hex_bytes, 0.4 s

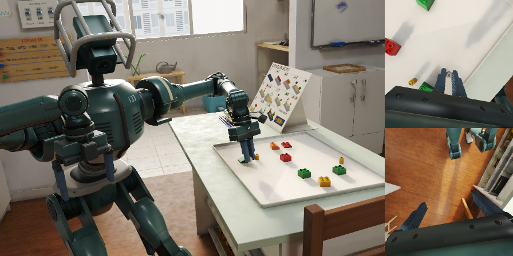R -275 376 775, 0 100 0, 72 0 70, 110. L 170 503 1178, 15 97 -19, -80 0 -60, 15. Base. Camera 558, -2 31 95, 100 7 0

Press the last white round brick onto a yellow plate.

8008008008008008000003E84D561D8107F07BDFFF800800800
